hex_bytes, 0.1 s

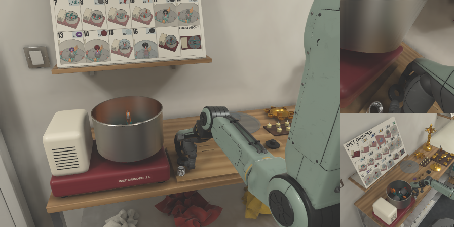R 34 547 750, -11 99 -1, -35 -3 94, 29, tips 22 23 128, 22 90 131, 8 52 89, -13 48 80. Base. Camera 562, -1 43 90, 100 3 0

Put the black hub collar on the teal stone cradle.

800805810800800800BE9800800800800800800800800800800800800800800800
